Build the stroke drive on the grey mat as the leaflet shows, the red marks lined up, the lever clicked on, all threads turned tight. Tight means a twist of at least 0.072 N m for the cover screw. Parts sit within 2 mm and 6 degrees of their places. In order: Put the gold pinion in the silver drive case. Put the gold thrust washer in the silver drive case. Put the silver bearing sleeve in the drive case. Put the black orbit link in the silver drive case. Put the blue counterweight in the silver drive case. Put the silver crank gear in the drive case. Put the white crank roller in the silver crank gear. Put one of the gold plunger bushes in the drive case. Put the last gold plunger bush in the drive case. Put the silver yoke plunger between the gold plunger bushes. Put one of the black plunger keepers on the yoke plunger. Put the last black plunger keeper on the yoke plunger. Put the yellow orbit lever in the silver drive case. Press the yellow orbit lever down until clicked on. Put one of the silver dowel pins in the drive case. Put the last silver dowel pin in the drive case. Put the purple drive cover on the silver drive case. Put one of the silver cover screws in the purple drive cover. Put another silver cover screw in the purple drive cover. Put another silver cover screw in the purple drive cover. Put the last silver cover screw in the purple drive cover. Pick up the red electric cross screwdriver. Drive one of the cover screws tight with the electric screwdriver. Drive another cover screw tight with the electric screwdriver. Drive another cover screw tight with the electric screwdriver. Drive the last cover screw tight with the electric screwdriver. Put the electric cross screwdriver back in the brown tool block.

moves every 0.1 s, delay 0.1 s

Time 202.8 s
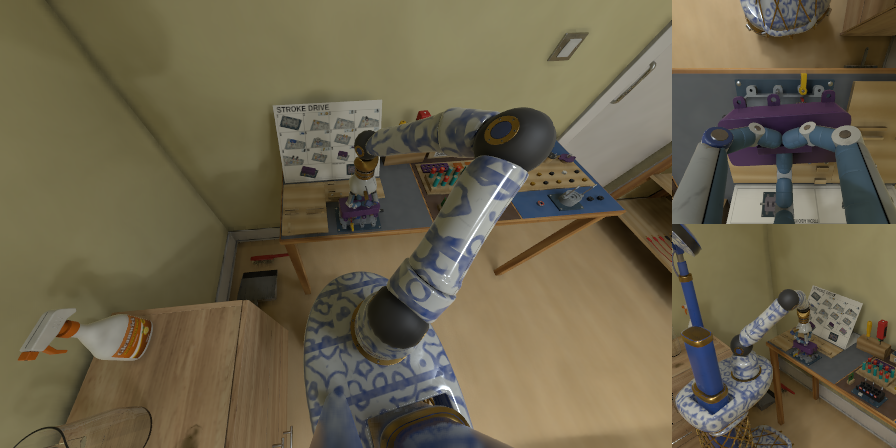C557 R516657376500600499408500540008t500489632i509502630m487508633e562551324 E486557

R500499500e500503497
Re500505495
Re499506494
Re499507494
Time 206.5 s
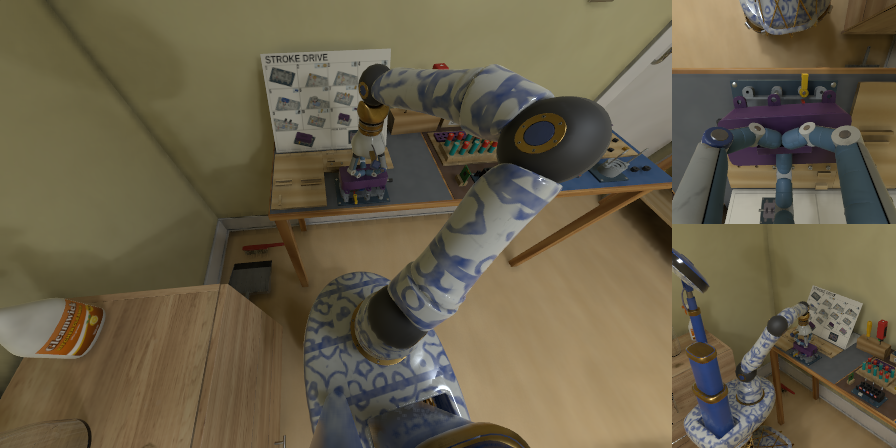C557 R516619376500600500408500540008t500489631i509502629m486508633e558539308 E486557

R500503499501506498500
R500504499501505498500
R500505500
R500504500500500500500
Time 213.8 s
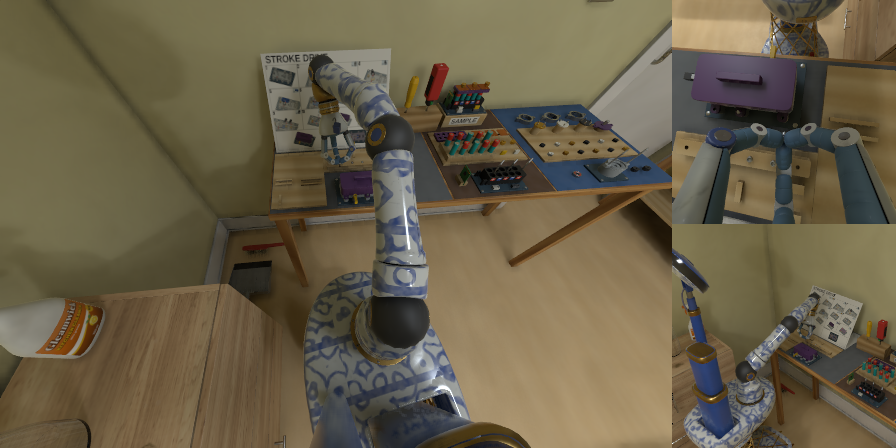C557 R498625391521586453408534521003t500491633i508505633m492505632e524569348 E486557

R502508495
hold
hold
hold
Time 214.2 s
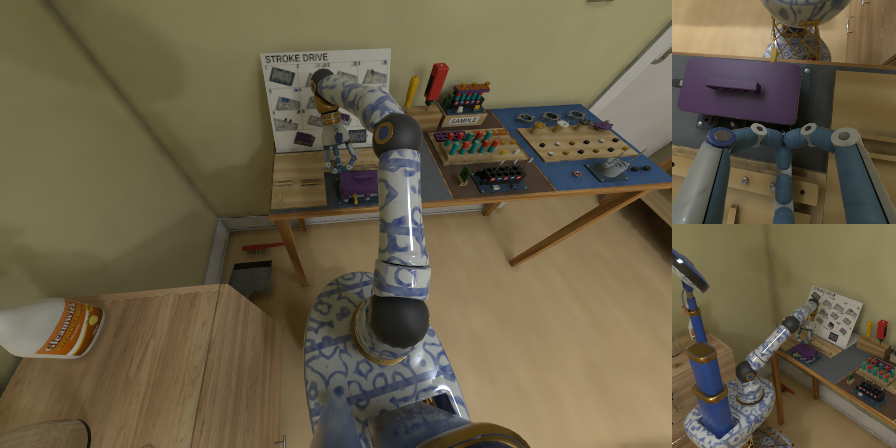C557 R500630388521585452409535521003t500491633i508505633m492505632e526568348 E486557

hold
R501500500
R501501499i497499498m503498497
R501502498
R501502498
R501502499
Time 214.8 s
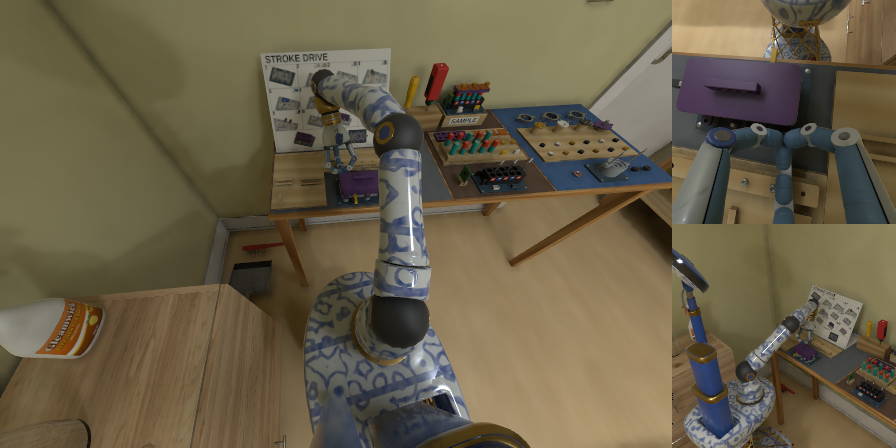C557 R500630388521585452409535521003t500491633i508505633m491505632e527568348 E486557

R501502500
hold
R500501500
R500501500
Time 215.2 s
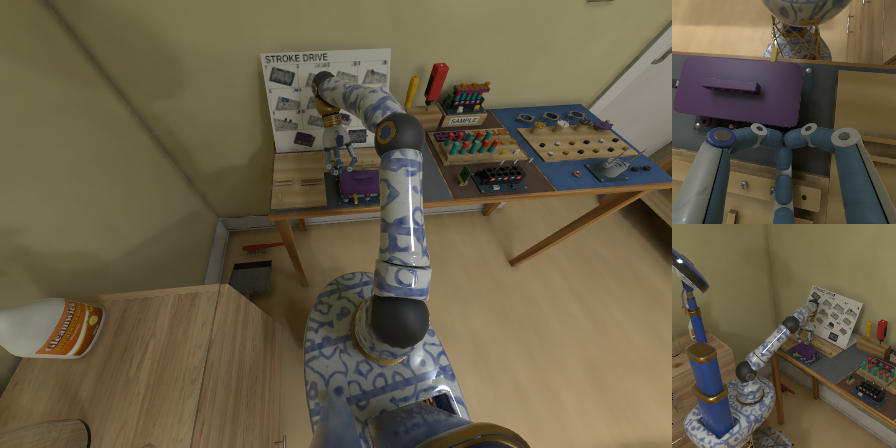C557 R500631388521585452409535521003t500490633i508505633m492505632e527568348 E486557

R500501500
hold
hold
R500502499
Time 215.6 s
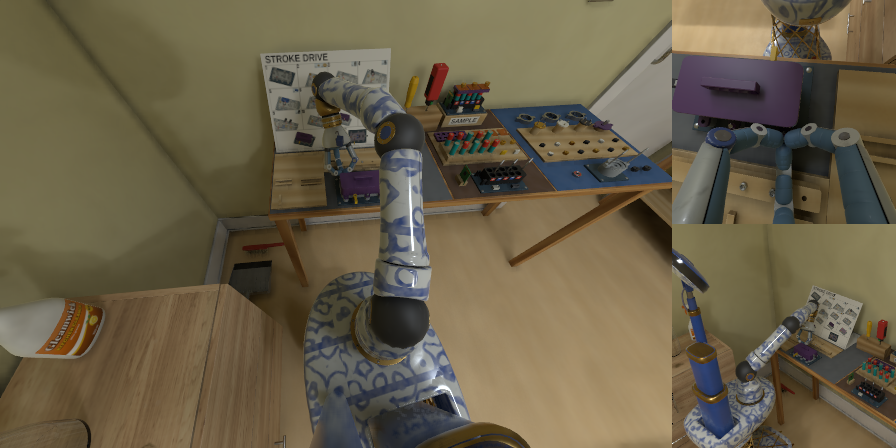C557 R500631388521585452409535521003t500490633i508505633m492505632e527568348 E486557

R501503498
hold
hold
hold
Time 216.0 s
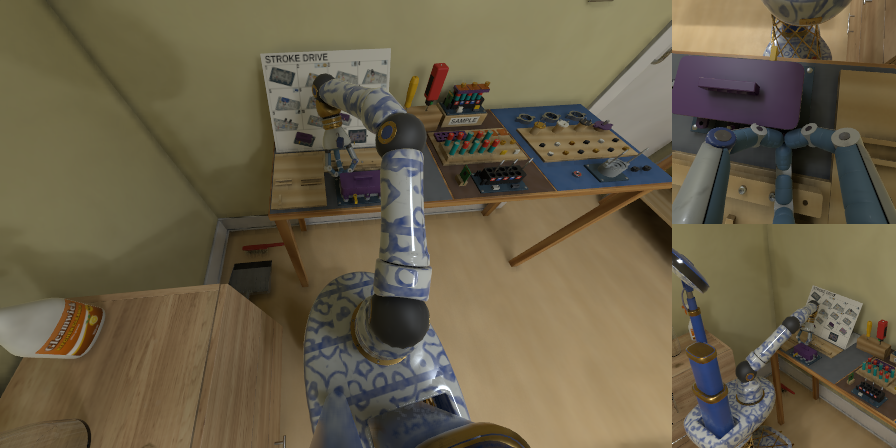C557 R501632387521585452409535521003t500490633i508505633m492504631e528568348 E486557

Rt500501499i499499499m501500499
Rt500501500i500499500m500500501
Rt500499500i501501500m499501500
Rt500498500i502501500m498501500
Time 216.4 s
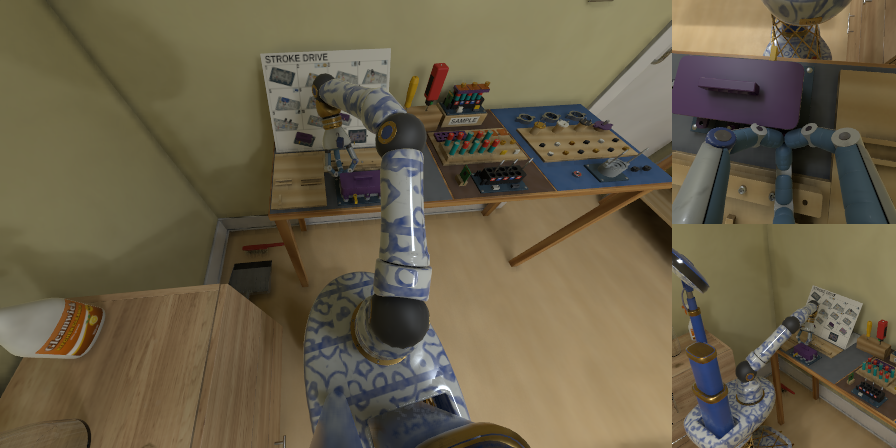C557 R501632387521585452409535521003t500491633i508505633m492505632e528568348 E486557

Rt500497500i503502500m497501500
Rt500497500m499501500
Rt500497500
hold
R499499500
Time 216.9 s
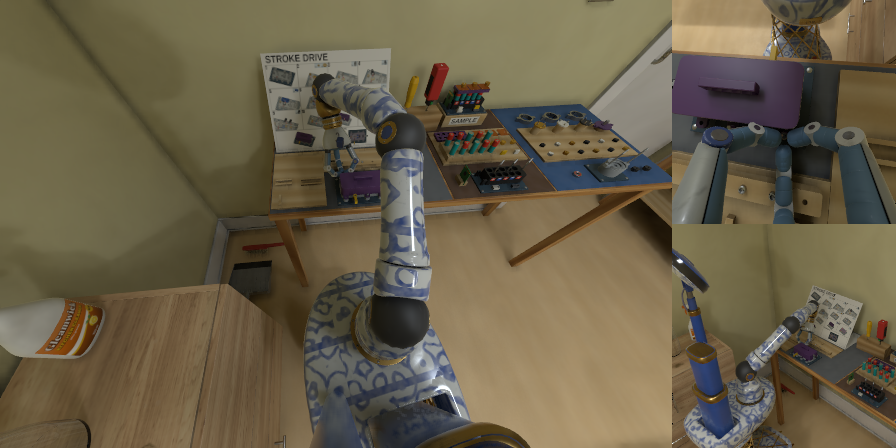C557 R501632387521585452409535521009t500487633i511507633m490506632e528568348 E486557

R499497501
R499495502
R499494503m499500501
R499495503t500501500
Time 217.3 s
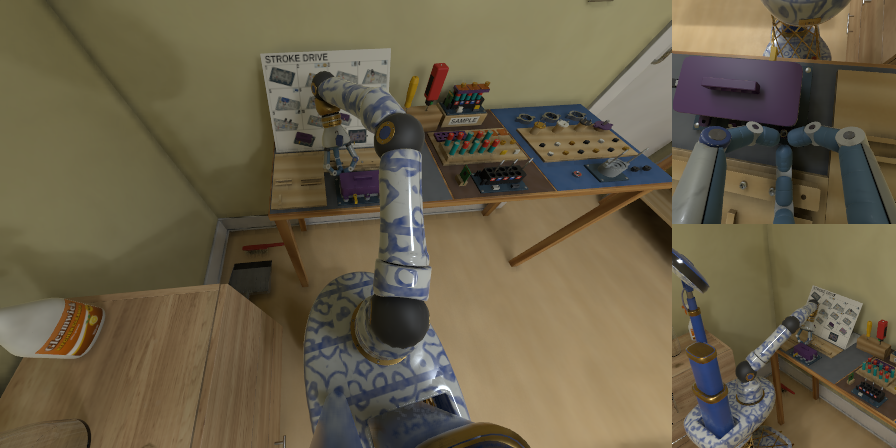C557 R500631388521585452409535521010t500486633i511507633m490506632e527568348 E486557

hold
hold
hold
R500488500
R501477502501500501500t500497500i502501500m497502501
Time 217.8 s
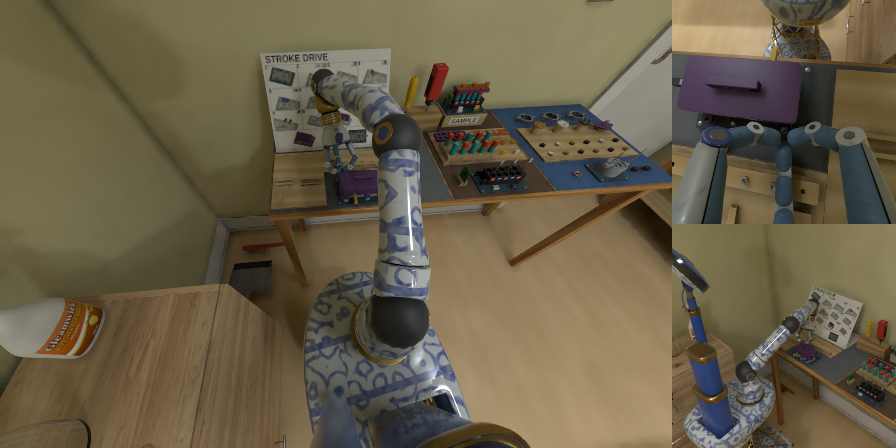C557 R500630389521585452409535521010t500487633i511507633m489506632e526568348 E486557

R508474513507504503500m497502500
R516479525513509506500
R520495531517513510500
R520511531519515511500
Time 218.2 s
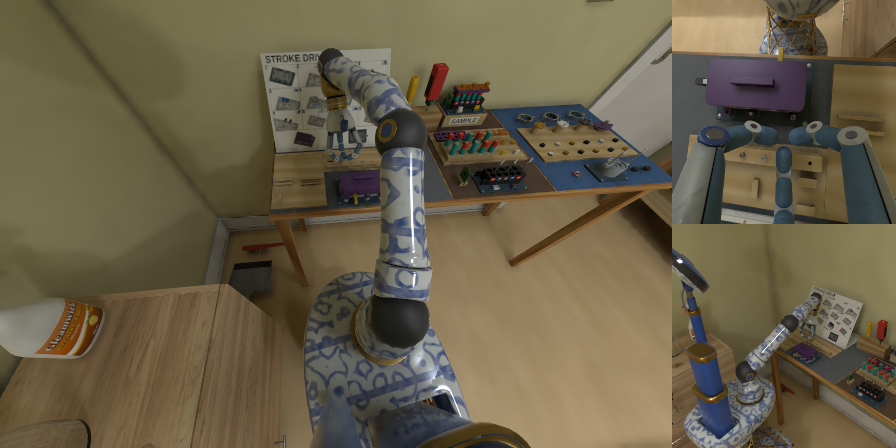C557 R503620395514590460409527530015t500484633i513508633m487508633e528565346 E486557

R515519523515512509500
R509519513509507506500e522497495
R503512506e512501498
hold
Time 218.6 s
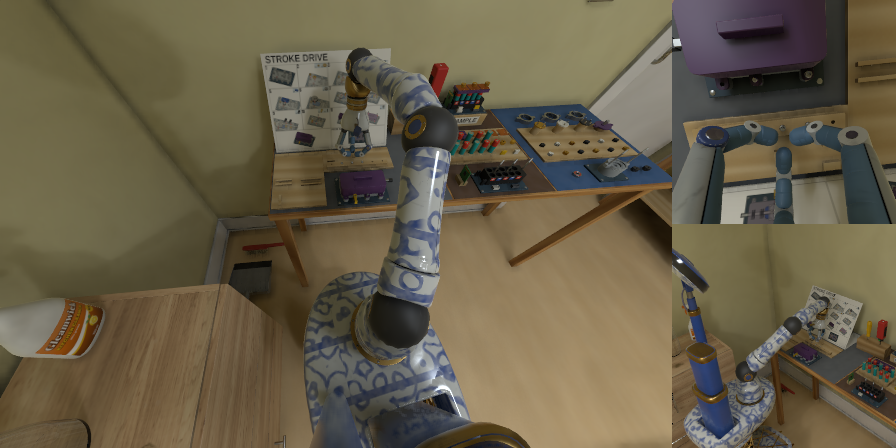C557 R509626405497597477413508548016t500484633i513508633m486508632e540562343 E486557

R500500500501500500500
hold
hold
R499507498
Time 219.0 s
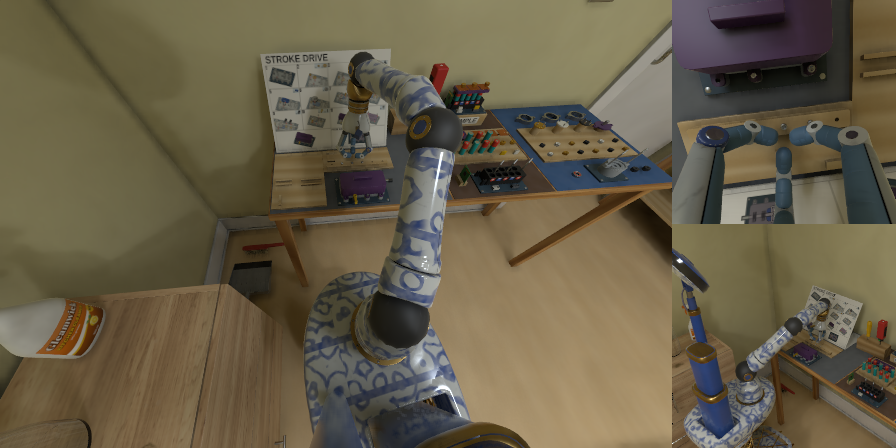C557 R509628406495598480413506550016t500484633i513508633m486508632e541562342 E486557

R499513497
R500514497
R500512497
R500507498
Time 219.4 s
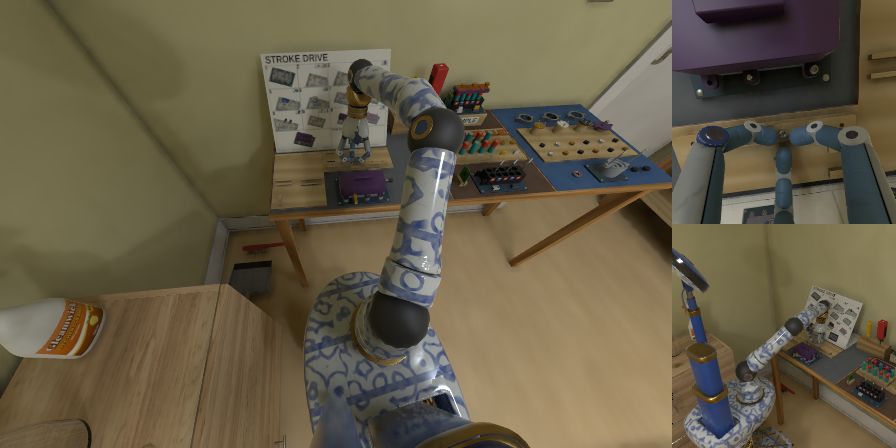C557 R509633405495598480413506550016t500484633i513508633m486508632e542562342 E486557

Rt500504499i497498499m502499500
Rt500506500i495497500m504498501
hold
Rt500504500i496497500m504498501
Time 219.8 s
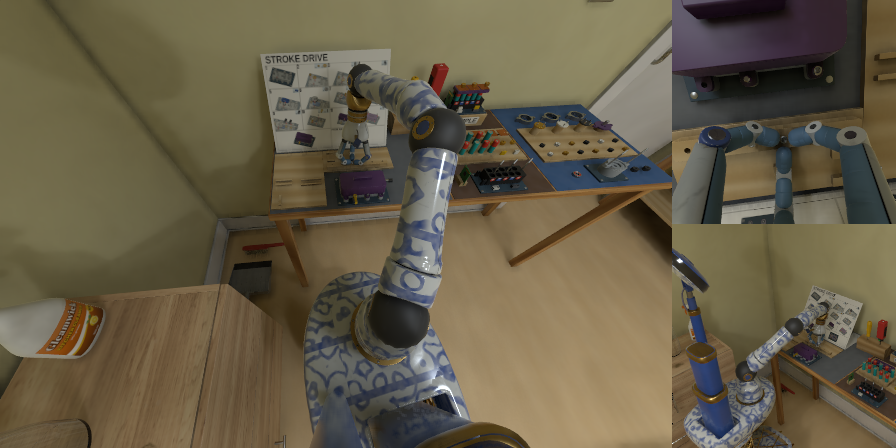C557 R509634405495598480413506550011t500487632i511507633m488507632e542562342 E486557

Rt500505500i495497499m504498500
Rt500505500i495497499m504497500
Rt500501500i499499499m501499500
Rt500502497i497498496m503498497
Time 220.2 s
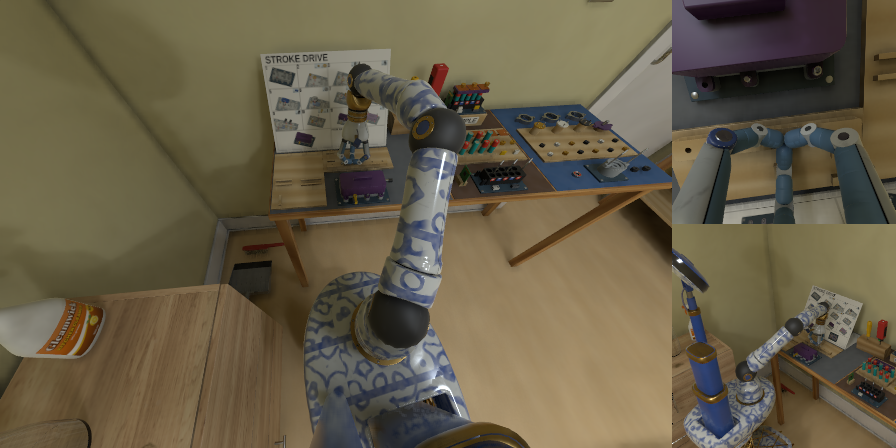C557 R509634405495598480413506550003t500491634i508505634m491506633e542562342 E486557

hold
R500498500t500502498i496498497
R500494500
R500492499
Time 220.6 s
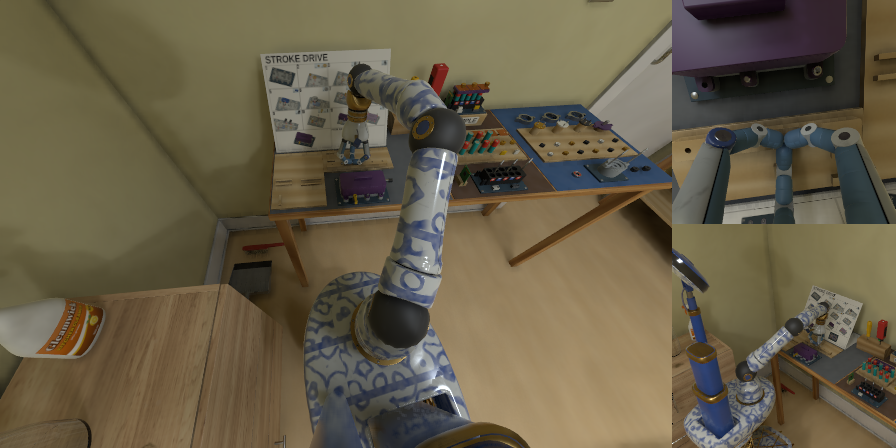C557 R509634405495598480413506550004t500491633i508505633m491505632e542562342 E486557

R500491499
R503487499499500500500
R507482498497500500500
R517477495492500502500
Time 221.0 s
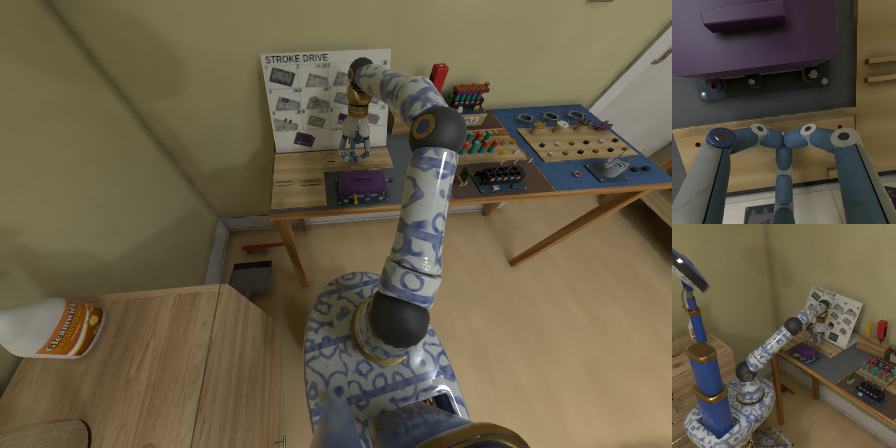C557 R509630404495598479413506550003t500491633i508505633m491505632e542561341 E486557

R527477492487500503500
R531485491485500503500
R530494491485500503500
R529501490486500503500e498518511
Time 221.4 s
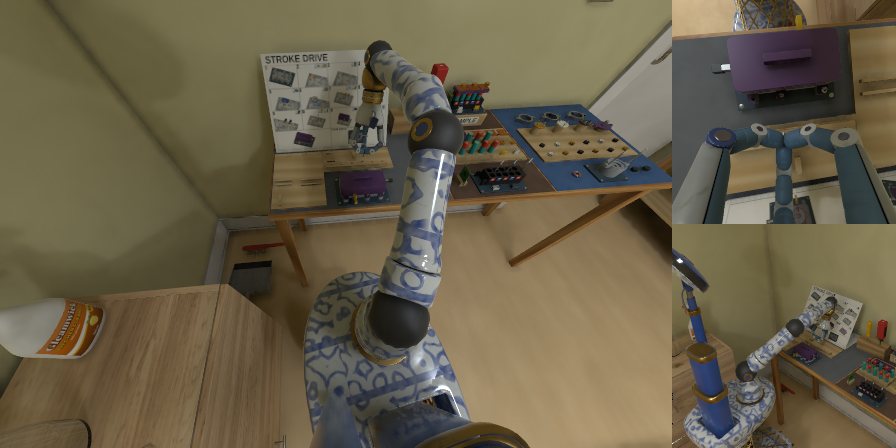C557 R519621401492593464413511548003t500491633i508505633m491505632e543565344 E486557

R522513485489500502500e503506503
R513522482492500501500
R506522485
R500516490
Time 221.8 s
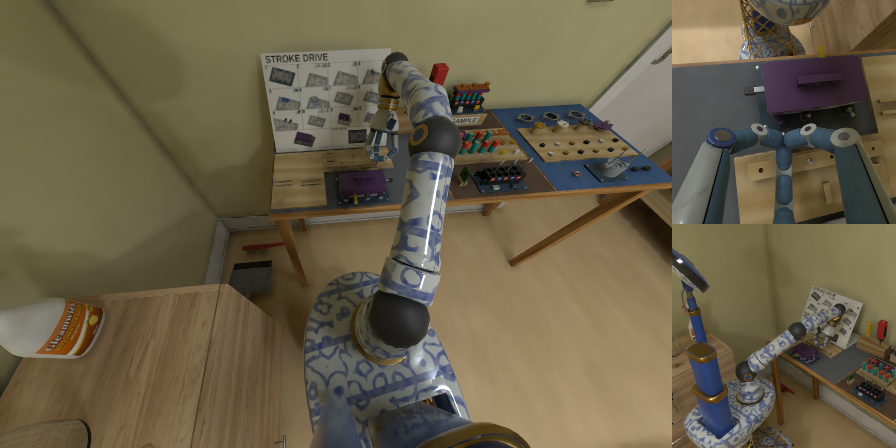C557 R528624396489586450413515546003t500491633i508505633m491505632e545569346 E486557

R499507495i498498498
R500502499
hold
hold
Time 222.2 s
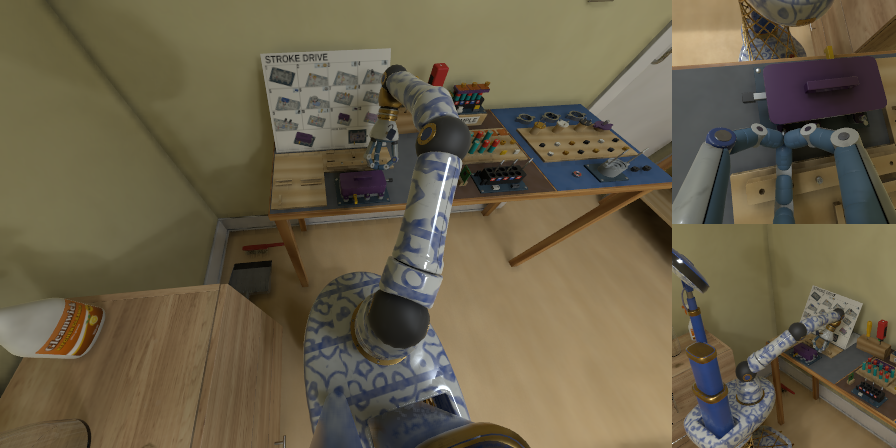C557 R529629392488585448413516546003t500491633i508505633m491505632e547567344 E486557

R500501499
R500502498
R500502498
R499502498
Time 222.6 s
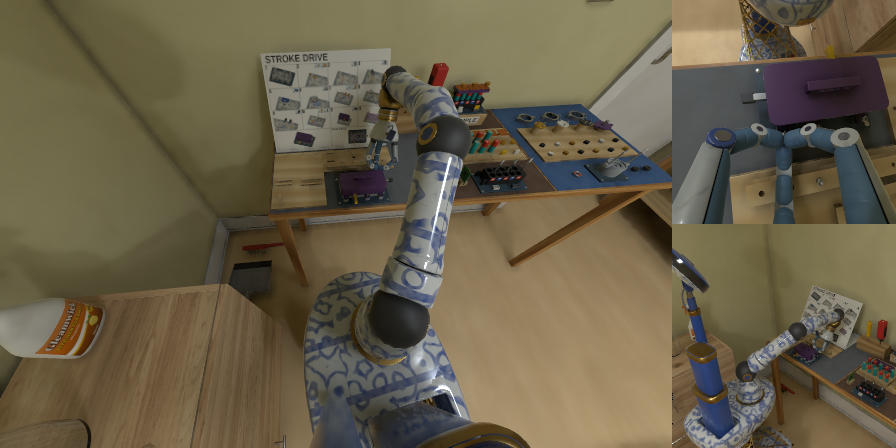C557 R529630392489585448413516546003t500491633i508505633m491505632e548567344 E486557

hold
R500501499
hold
R501501500
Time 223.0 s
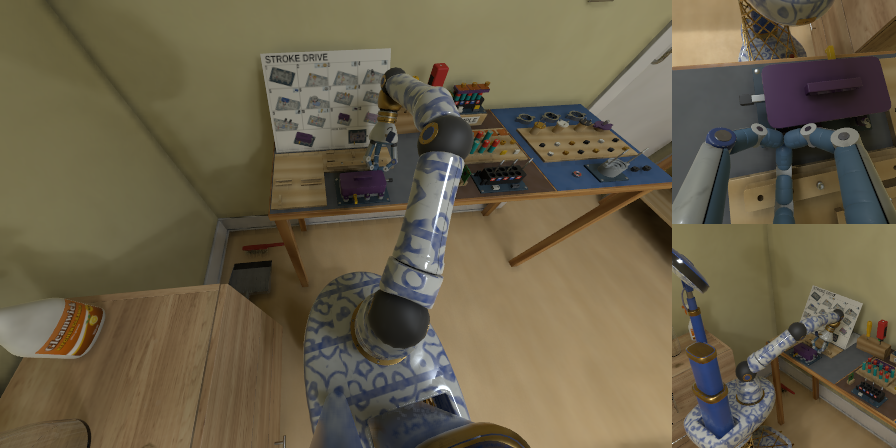C557 R529631391489585448413516546003t500491633i508505633m491505632e548566343 E486557

R500501500
R500501500
hold
hold
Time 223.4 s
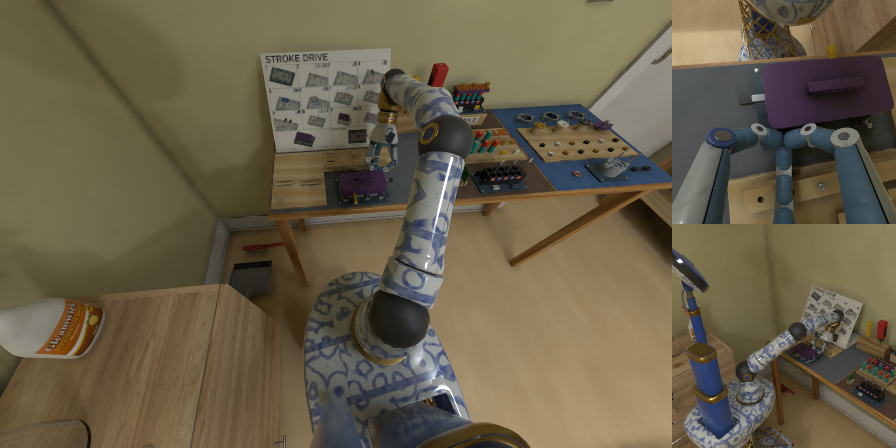C557 R529631391489585448413516546003t500491633i508505633m491505632e548566343 E486557

R500502499
R500503498
hold
hold
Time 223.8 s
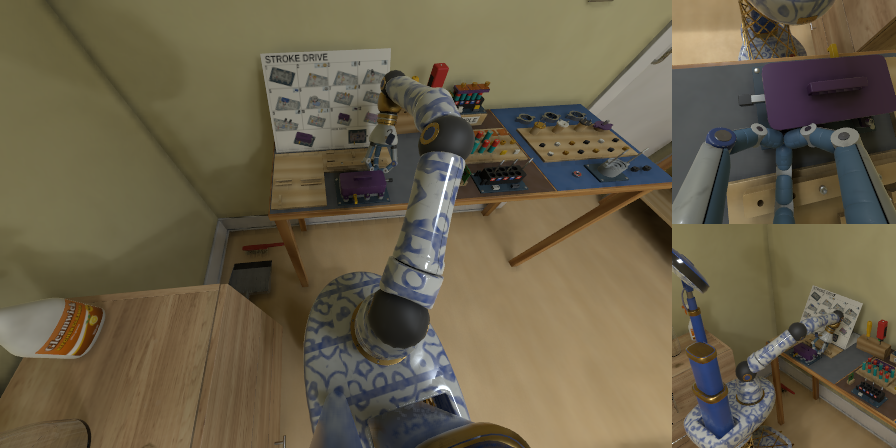C557 R529632390488585448413516546003t500491633i508505633m491505632e548566343 E486557

hold
Rt500501499i499499499m501499499
Rt500501500i499500500m501500500
Rt500499500i501501500m499501500
Rt500498500i502501500m498501500
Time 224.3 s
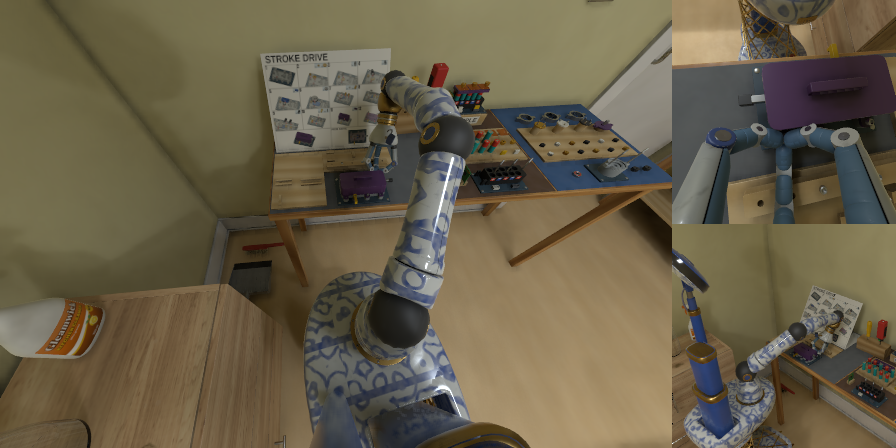C557 R529632390488585448413516546003t500491633i508505633m491505632e548566343 E486557

Rt500497500i503501500m497501500
Rt500497500i503501500m498501500
Ri503501500
hold
R500499500i503501501
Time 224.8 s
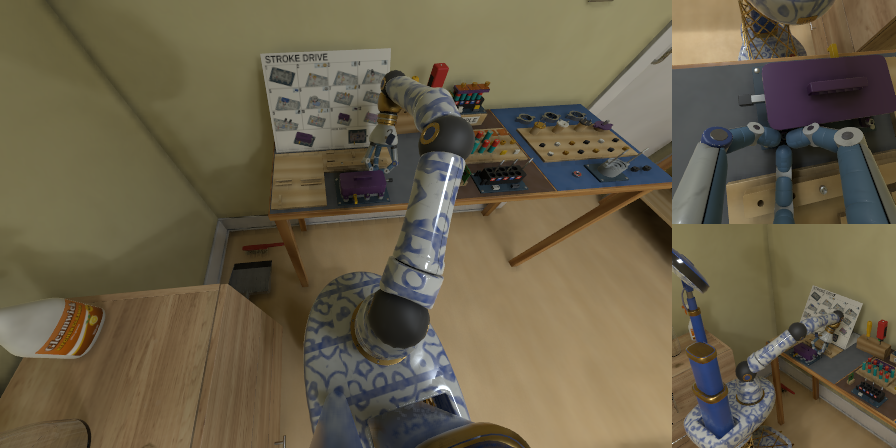C557 R529632390488585448413516546009t500487633i510506632m489506632e548566343 E486557

R500497501
R501495503m501500500
R501493504
R501495503i499500500m500500501
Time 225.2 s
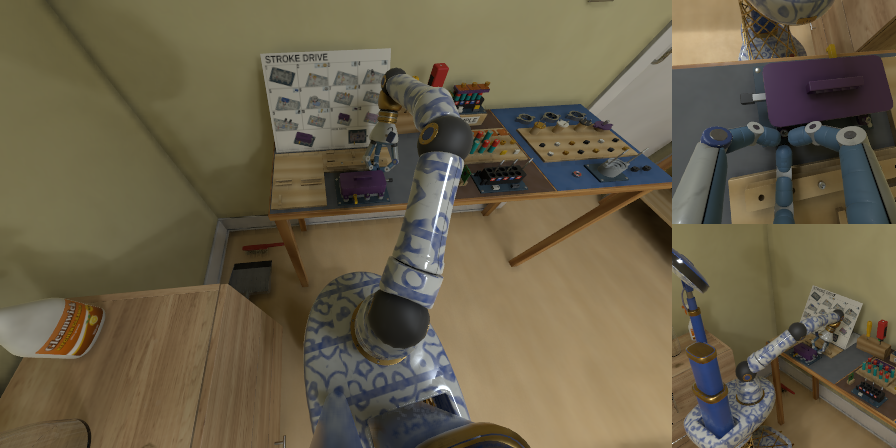C557 R529631391488585448413516546011t500487633i512507633m489507632e548567343 E486557

R500498501
Rm499500500
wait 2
R500489500
R498478500500501499500t500497500i502501500m498501500
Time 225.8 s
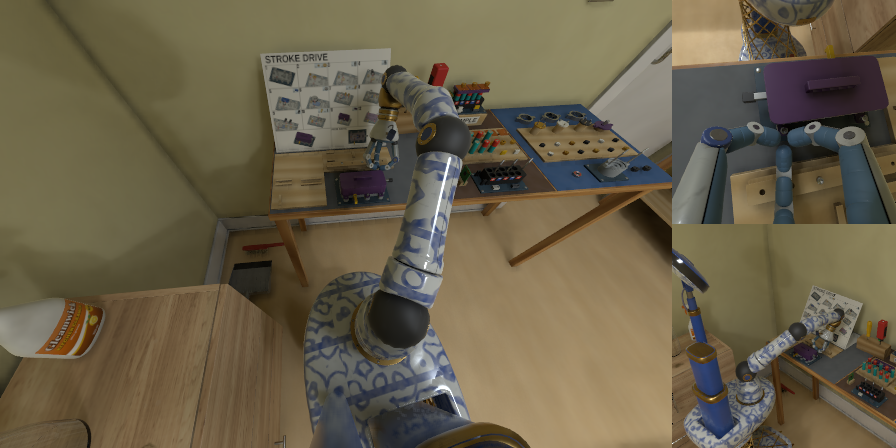C557 R529630392489585448413516546011t500487633i511507633m489507632e547567344 E486557

R492476502502510493500
R487480504503521486500m498501500
R485487504504529483500
R485493504505534482500
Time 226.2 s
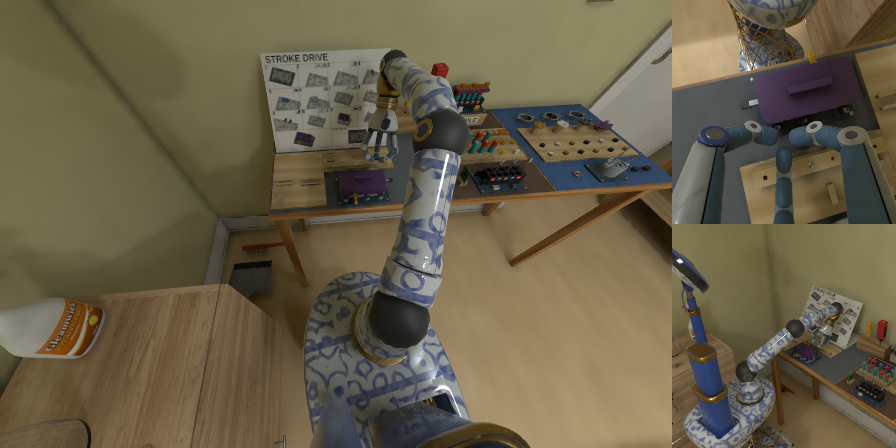C557 R526621393490587452423524560015t500484633i513508633m487507632e543562342 E486557

R487497504506536482500
R487498504506537483500
R488499503506536485500
R488499503507537486500
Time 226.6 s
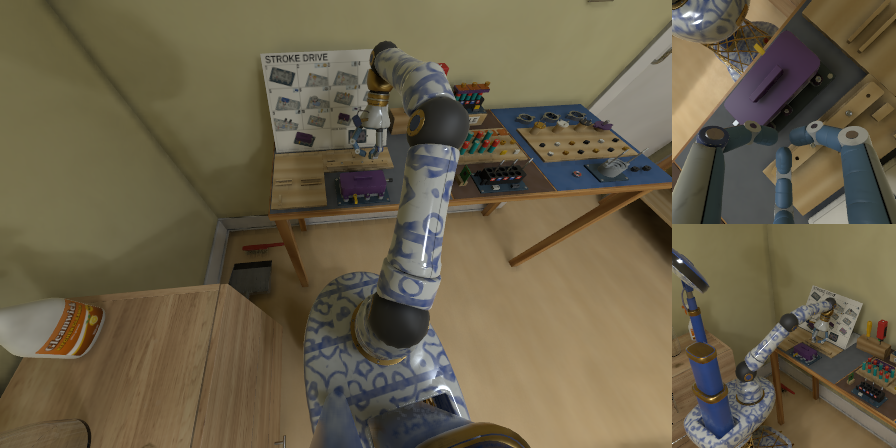C557 R520619395492593465473532591016t500484633i513508633m486508632e538554337 E486557

R488500503507538488500
R489500503508538489500e491484486
R489501503508538490500e491485485
R489501503508539491500e489487486
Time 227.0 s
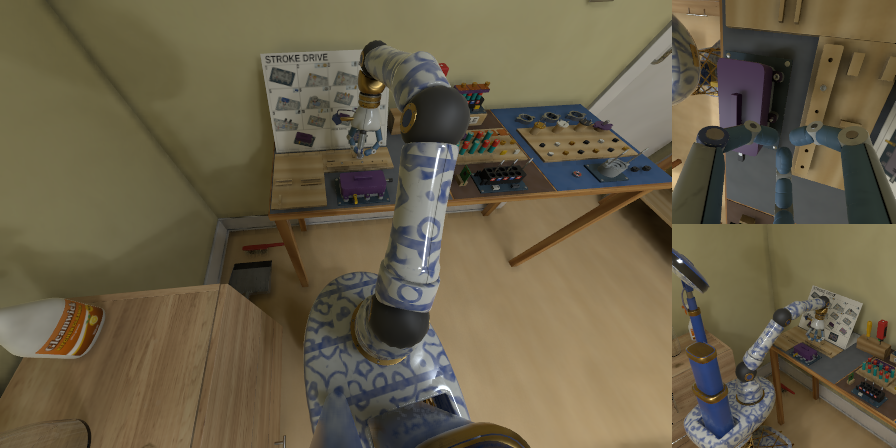C557 R515619397494597477526524594016t500484633i513508633m486508632e533547331 E486557

R489502503508540493500
R489502502509539494500
R489503503509539495500
R489504503509539497500
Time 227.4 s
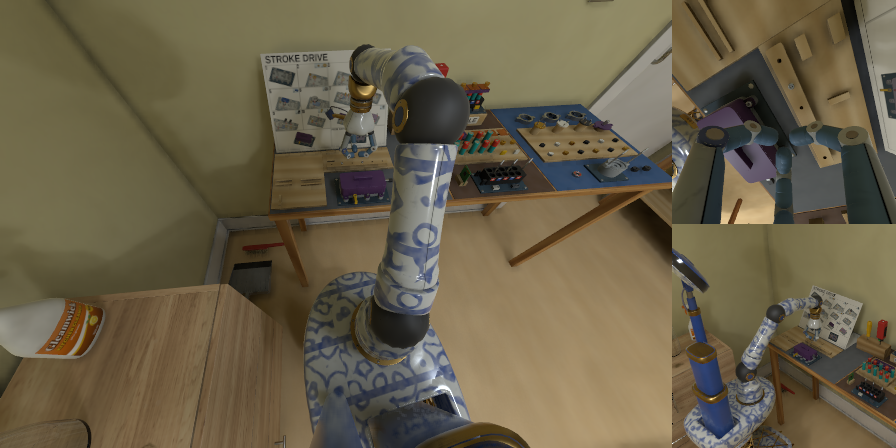C557 R511620398498600491577507563016t500484633i513508633m486508632e527542324 E486557

R489505503509539499500
R487504503510540500500
R487505503510539501500
R487507503510538502500
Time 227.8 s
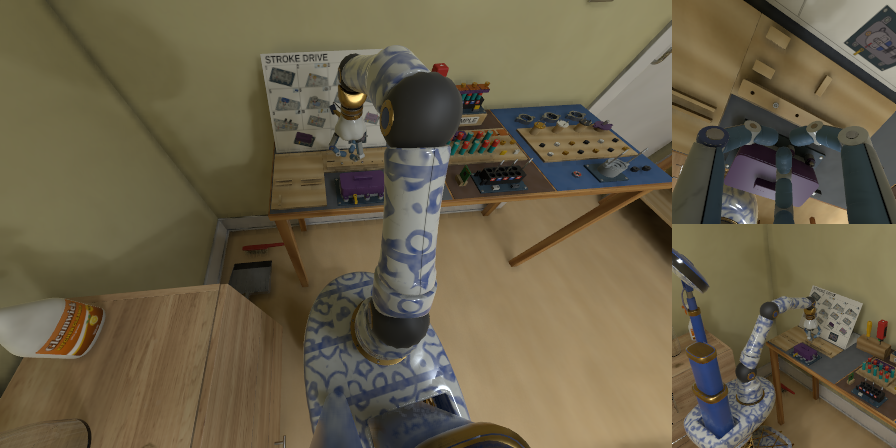C557 R505623400501600507600499501016t500484633i513508633m486508632e522538319 E486557

R488511503509532503500
R490513503507525503500
R494509502504514502500
hold
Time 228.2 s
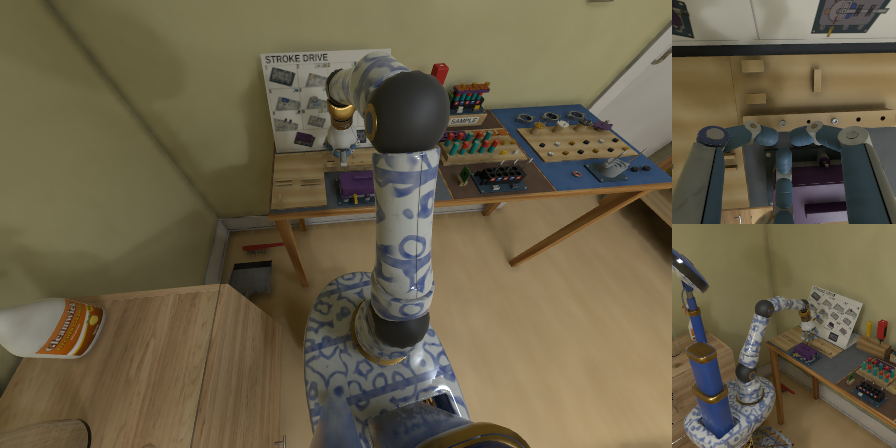C557 R500627402504598519589506454016t500484633i513508633m486508632e517537316 E486557

R500500500501501500500
hold
hold
R501507501
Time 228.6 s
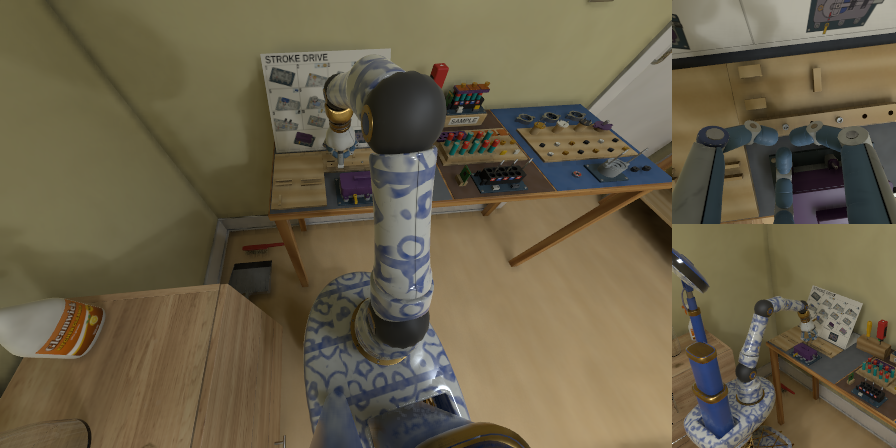C557 R499628402504598521586507450016t500484633i513508633m486508632e516537316 E486557

R502513503
R502515503
R501512502
R501507502
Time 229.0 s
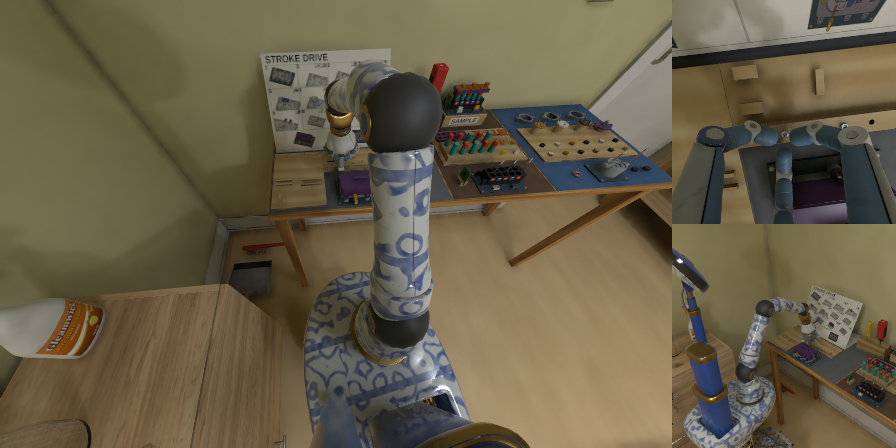C557 R500633403504598520586507450016t500484633i513508633m486508632e516538318 E486557

R500503501500499499500
hold
R500500500500500500500
Rt500504499i497498499m501499501
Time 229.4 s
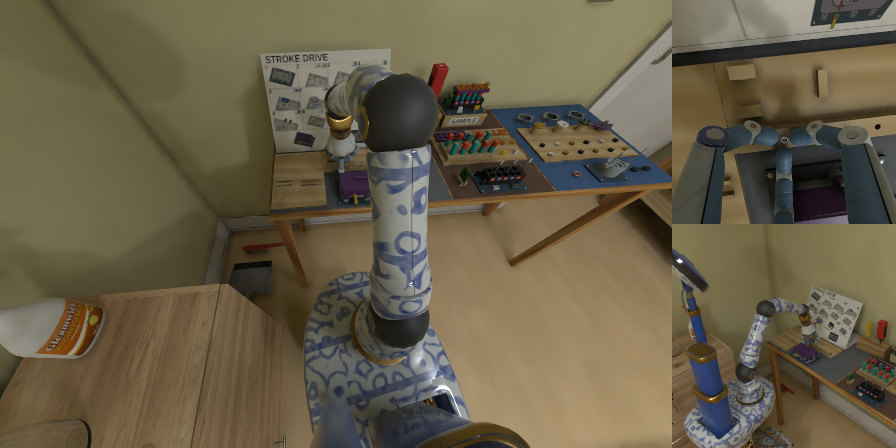C557 R500634404504598520587506451015t500484633i513508633m487507632e515539319 E486557

Rt500506500i495497500m503498501
hold
Rt500505500i496497500m504498501
Rt500505500i495497500m504498501
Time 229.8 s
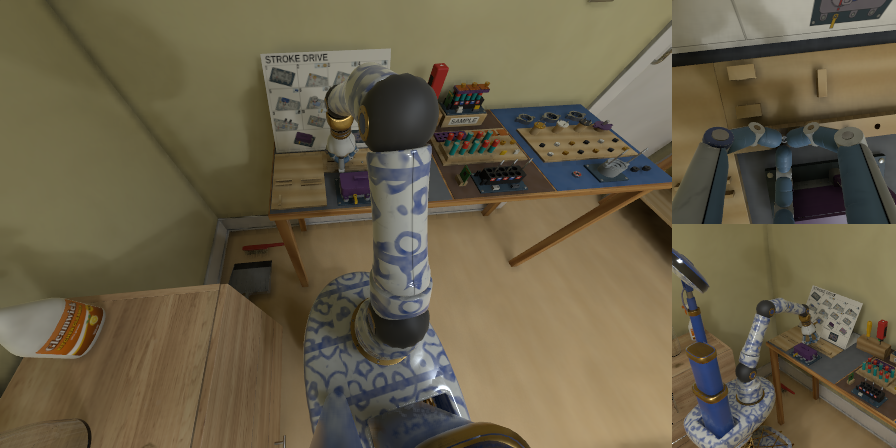C557 R500634403504598520587506451008t500489633i510506633m489506632e515539319 E486557

Rt500503500i498498500m504498501
Rt500500499i500500499m504498500
R500502500t500502498i496498497m503499498
Rt500503497i496497496m503499497
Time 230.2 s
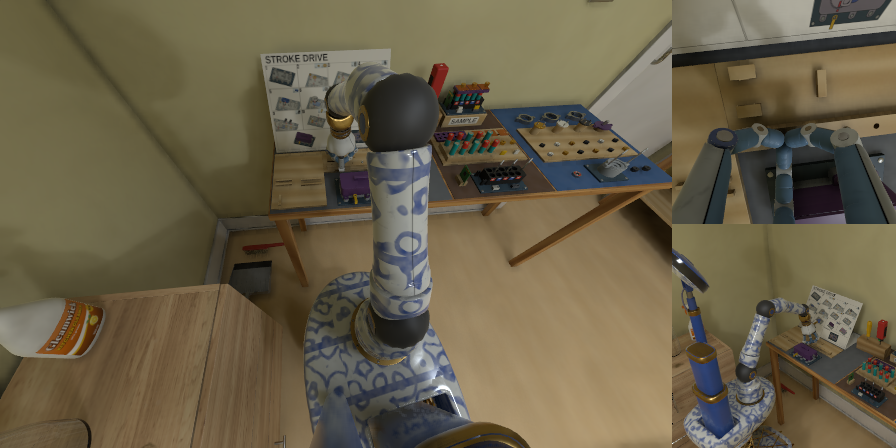C557 R500634404504598521587507451003t500491634i508505634m492505634e515538319 E486557

R500498500i495498497m502499498
R500495500t500503498
R500492500i496497497
R500491500
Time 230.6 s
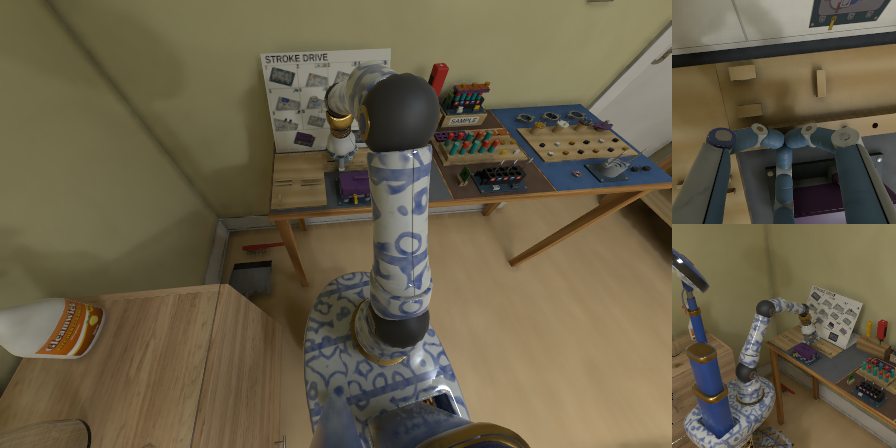C557 R500633403504598520587506451003t500491633i508505633m492505633e516538318 E486557

R500485499501500500500
R500478495502500499500
R500474482504500499500
R500475468507500499500
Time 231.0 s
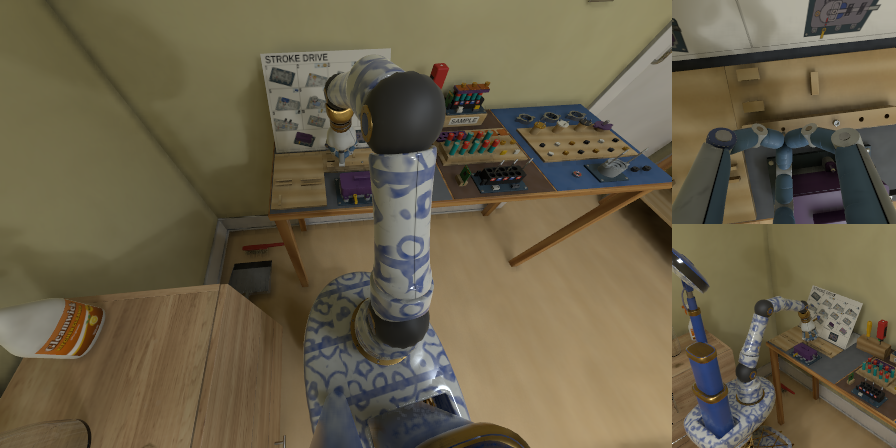C557 R500627403505597522587507451003t500491633i508505633m492505633e516536315 E486557

R501483457509500498500
R501492451510500497500
R500497449510500497500
R500498448510501498500
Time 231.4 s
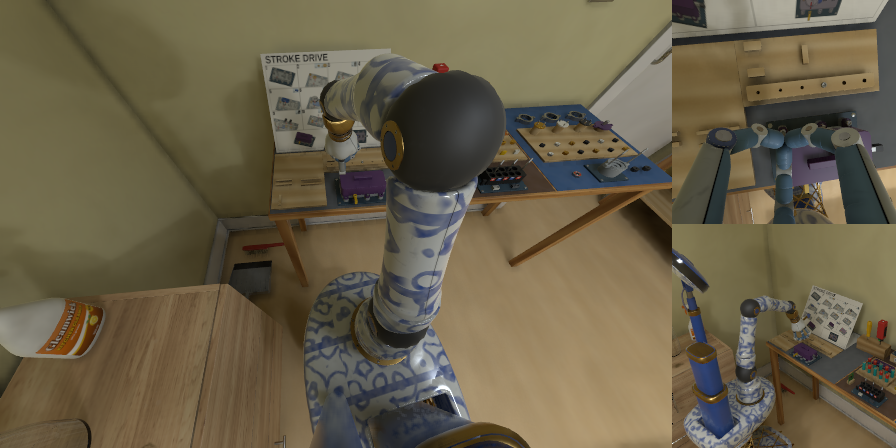C557 R501619386507593535587511452003t500491633i508505633m492505633e519527293 E486557

R500498449509501498500
R501500453508500498500
R502509471505500499500e502501471
R502518490502500499500e484501490
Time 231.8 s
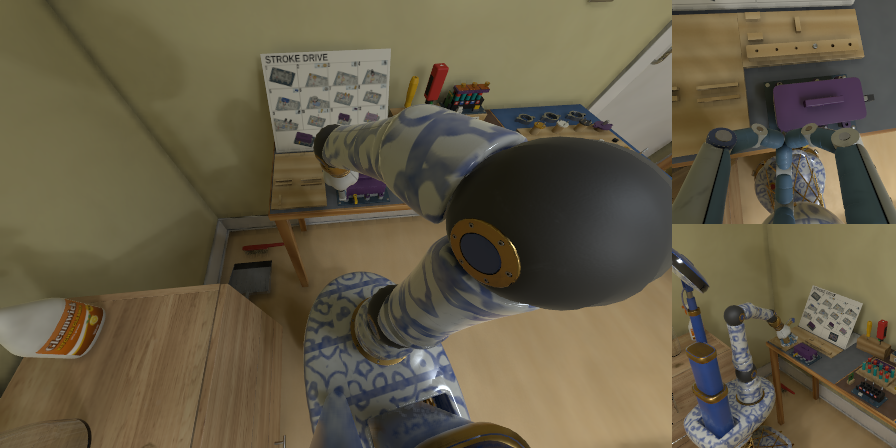C557 R501618366509587548587516454003t500491633i508505633m492505633e527525269 E486557

R502522499501500499500e475501500
R503521503e476500506
R503518507e479500513
R502512507e487500511
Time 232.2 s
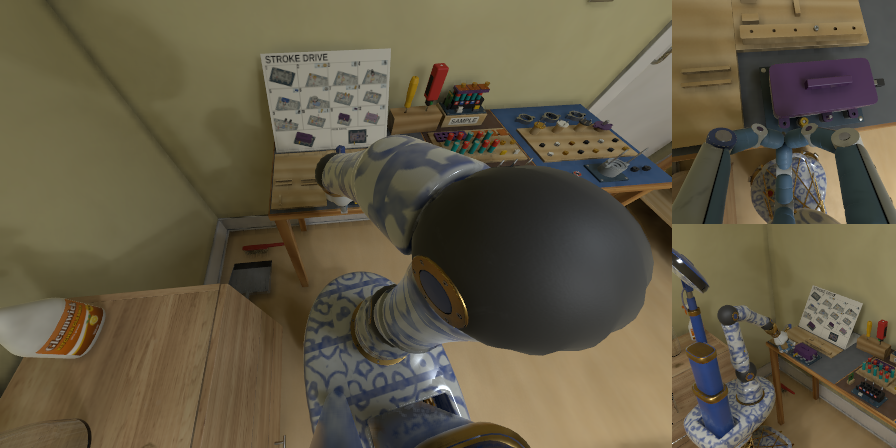C557 R502627362510585552588517455003t500491633i508505633m492505633e518526267 E486557

R501505503
hold
hold
R500500501
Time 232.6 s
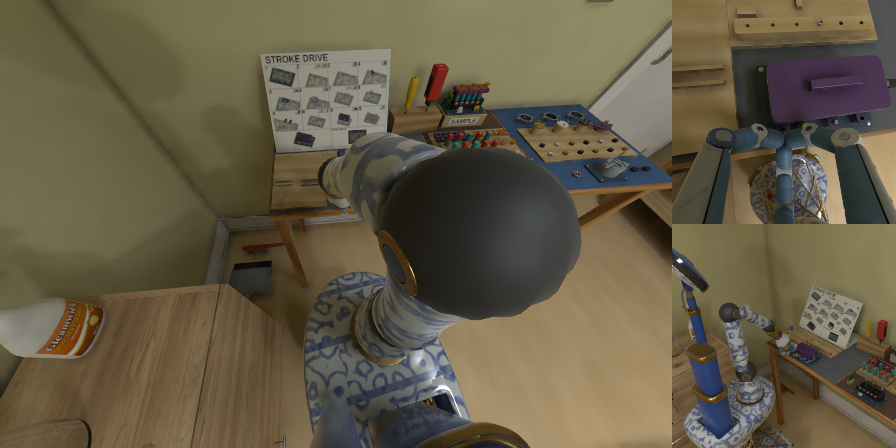C557 R503630363510585552588517455003t500491633i508505633m492505633e515526270 E486557

R501501502
R502502503
R501502502
R501502501
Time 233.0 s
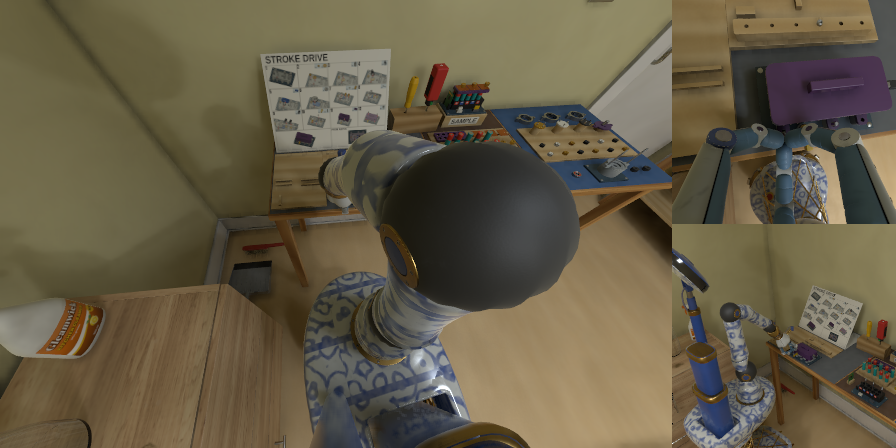C557 R503631364510585552588517455003t500491633i508505633m492505633e515526271 E486557

R500502501
hold
R500501500
hold
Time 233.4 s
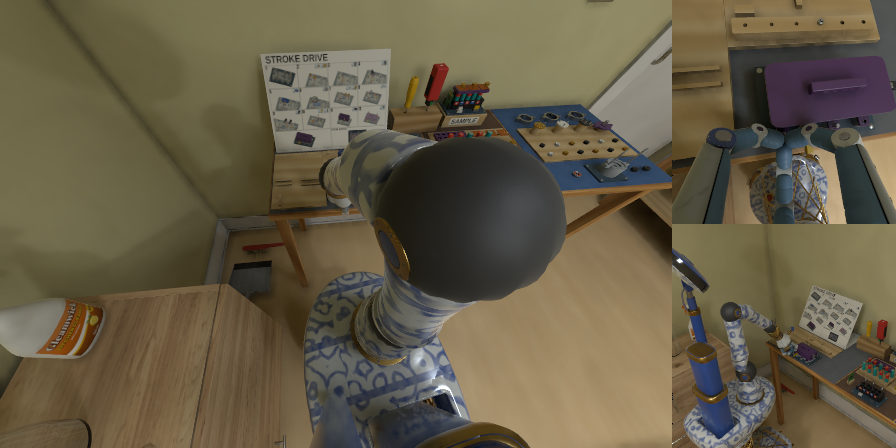C557 R503631364510585552588517455003t500491633i508505633m492505633e515526272 E486557

R500501500
hold
hold
hold
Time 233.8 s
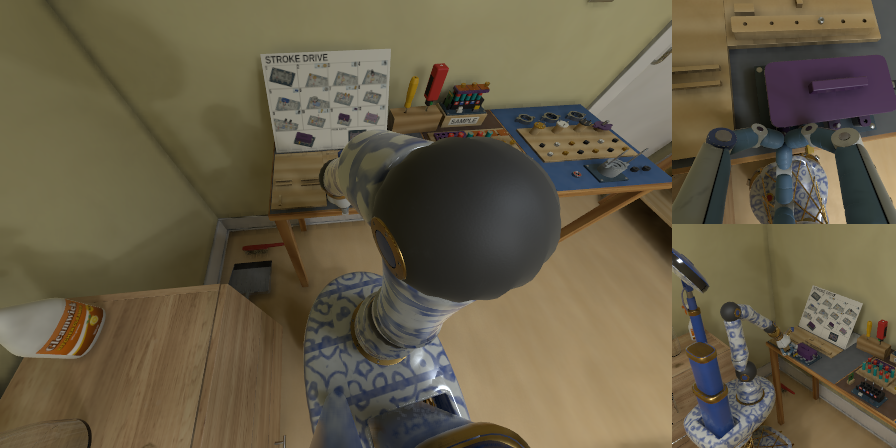C557 R503632364510585552588517455003t500491633i508505633m492505633e514526272 E486557

R500501501
R500503501
R500502501
hold
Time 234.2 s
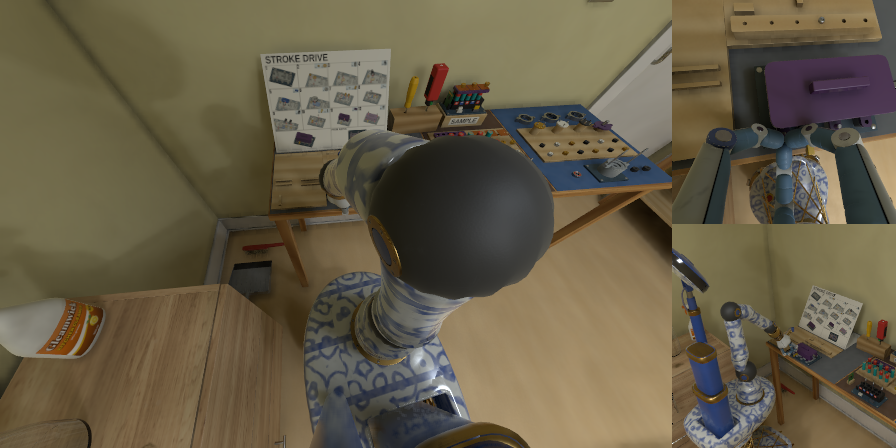C557 R503632364510585552588517455003t500491633i508505633m492505633e513526273 E486557

hold
Rt500502499i497497497m502499498
Rt500501499i499499499m501500499
Rt500499500i501500500m499500500
